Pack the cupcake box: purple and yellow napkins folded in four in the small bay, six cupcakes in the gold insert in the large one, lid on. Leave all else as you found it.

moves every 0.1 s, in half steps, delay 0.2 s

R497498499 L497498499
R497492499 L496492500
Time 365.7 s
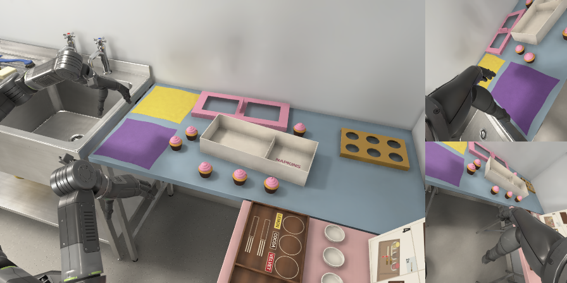C541 R442673385500600500573500568096t515488623i521606624m504606625r487607622l472604602e440661300 L412662486500600500427500432096t515512623i521394624m504394625r487393622l472396602e325648491

R495480498e500494504 L495480498e508500494
R495464498501500497500e499482507 L495462498501500497500e510494489
R495450498e495466504 L494448496e510480482
R495442498e496458506 L495442498e509468481
R496436500e499456512 L496436500e511464477
R496442502e497458508 L498444501e510464480
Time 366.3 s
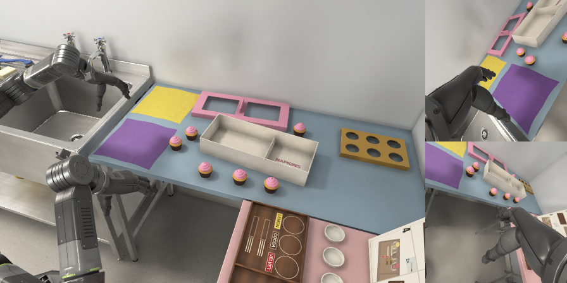C541 R442666385501600500573499568096t515488623i521606624m504606625r487607622l472604602e439655301 L411654486501600500427501432096t515512623i521394624m504394625r487393622l472396602e327644488

R499448503e496460506 L498450501e507464481
R498454501e494460501 L498456501e503464483
R498452501e494458501 L496452502e503462483
R496450500e493454499 L496450502e503460483
R496448502e494454501 L498450501e505460482
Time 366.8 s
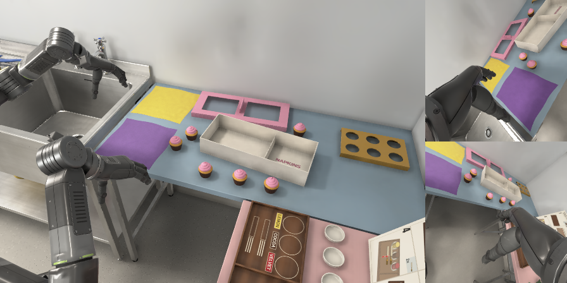C541 R442653385500600500573499568096t515488623i521606624m504606625r487607622l472604602e438645302 L411641486500600500427501432096t515512623i521394624m504394625r487393622l472396602e328635483

R498448501e495454503 L498450501e505460482
R499450503e495454503 L498452501e506462484
R499450503e496454502 L498452501500500500500e508462483
R498456501500500500500e496458500 L498460501e510470484
R498466501e494464496 L499468503e509478487
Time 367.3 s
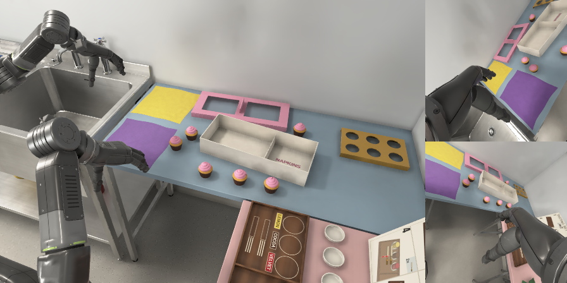C541 R442641385500600500573499568096t515488623i521606624m504606625r487607622l472604602e437634303 L412630486500600500427500432096t515512623i521394624m504394625r487393622l472396602e329626480

R498482501 L498482501500500500500e510494489
R496492502500500500500 L498494501e506504493
Le505504497
hold
L496496500500500500500
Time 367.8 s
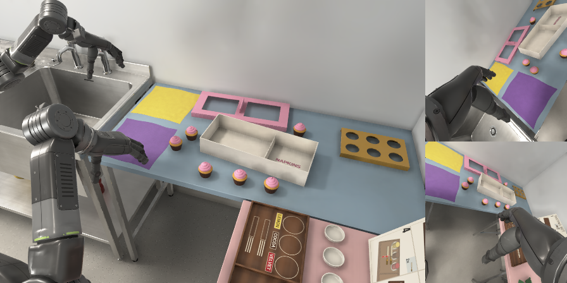C541 R443636385500600500573500568096t515488623i521606624m504606625r487607622l472604602e436629302 L412625486500600500427500432096t515512623i521394624m504394625r487393622l472396602e331624477

R497494499500500500500
L496496500
R495498503501500502500
R490500507503500505500
R485504516507502510500
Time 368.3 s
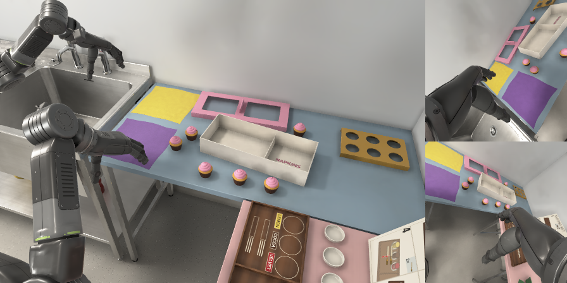C541 R442636385499600500573500568096t515488623i521606624m504606625r487607622l472604602e436629303 L412625486500600500427500432096t515512623i521394624m504394625r487393622l472396602e331624477

R478506523510502517500e501504502
R468508530514504525500e501502502
R459508536517504532500e500498500
R453510541520508539500e500502500
R447508548522510547500e501502502
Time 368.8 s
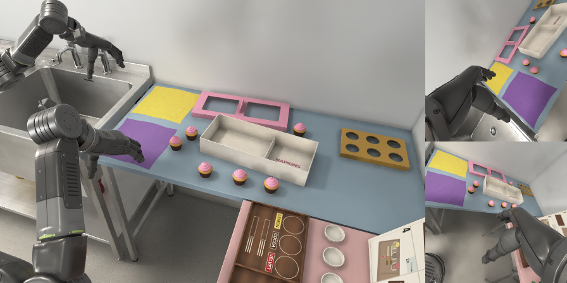C541 R437638391484598509574506567096t515488623i521606624m504606625r487607622l472604602e436630303 L412625486500600500427500432096t515512623i521394624m504394625r487393622l472396602e331624478

R440504552523514555500e502508504
R435500554523516564500e502506508
R431492556523522573500e502508508
R431484556520526581500e502506508
R434476557516530592500e502508504
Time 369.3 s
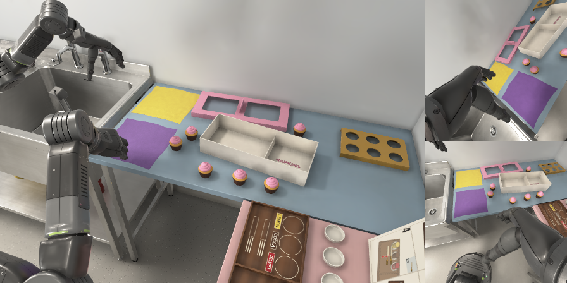C541 R421639405443577530573530561096t515488623i521606624m504606625r487607622l472604602e437631305 L412625486500600500427500432096t515512623i521394624m504394625r487393622l472396602e331623477

R441466558513534600500e502506508
R452458559508538609500e502506508
R468454559502540618500e502508508
R487452557496544625500e501508506
R507454558489546633500e502508508
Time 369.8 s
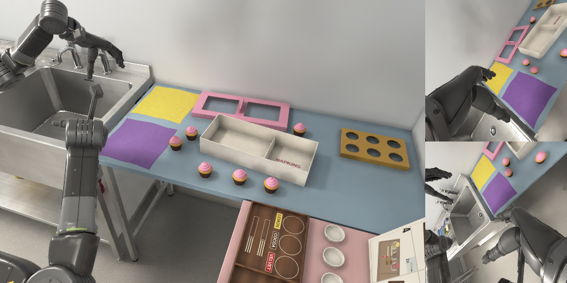C541 R408628420418511556543577548096t515488623i521606624m504606625r487607622l472604602e437633307 L412625486500600500427500432096t515512623i521394624m504394625r487393622l472396602e331623477

R527460558483546635500e502510510
R544470557480546639500e503510512
R555484556478544642500e503514516
R560500554477542645500e503516516
R558514550477538645500
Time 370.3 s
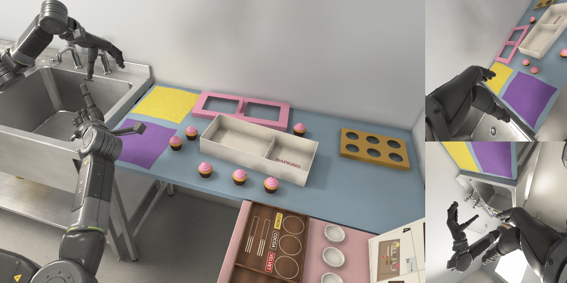C541 R417618434473451583458584535096t515488623i521606624m504606625r487607622l472604602e438635309 L412625486500600500427500432096t515512623i521394624m504394625r487393622l472396602e331624477

R554528546478536642500
R548538542480536643500 L496498500
R549542535484538642500
R548540524489540633500
R553532511493544624500e503508521
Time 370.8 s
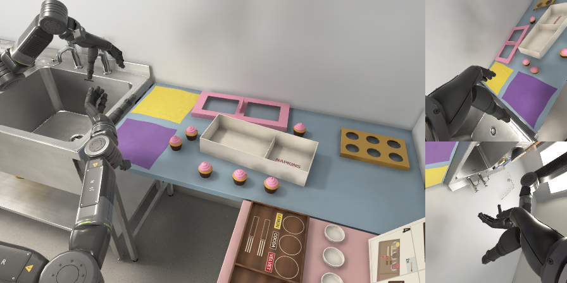C541 R434626446548483586413503549096t515488623i521606624m504606625r487607622l472604602e439638315 L412625486500600500427500432096t515512623i521394624m504394625r487393622l472396602e331623478

R551526496494546611500e502502519
R545524484493546600500e501502513
R533530476489544591500
R522538470486542584500
R509544467483540578500
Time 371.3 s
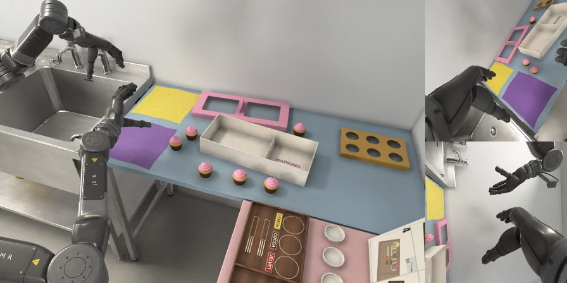C541 R447637444564544563464445575096t515488623i521606624m504606625r487607622l472604602e439640319 L412625486500600500427500432096t515512623i521394624m504394625r487393622l472396602e331623478

R496548462481538573500e501502513
R483548459477534566500e501504513
R473548455475530560500e501504511
R466544454472526555500e500498515
R461540454472524548500
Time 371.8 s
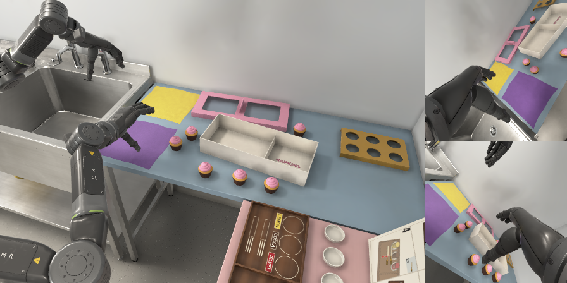C541 R445650434540584536521454586096t515488623i521606624m504606625r487607622l472604602e439640321 L412625486500600500427500432096t515512623i521394624m504394625r487393622l472396602e331624478

R462534456473522541500
R463526458477518535500
R464520459478514530500
R466516465479512525500e501502506
R472512469481510520500e501504511
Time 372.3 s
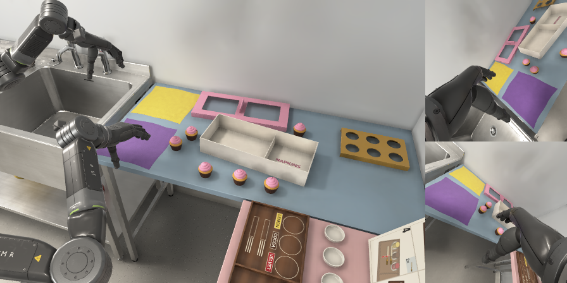C541 R436659422512598512547483587096t515488623i521606624m504606625r487607622l472604602e440639322 L412625486500600500427500432096t515512623i521394624m504394625r487393622l472396602e331624478

R476510476485508516500
R483506482490504511500
R488500488494502507500
hold
hold
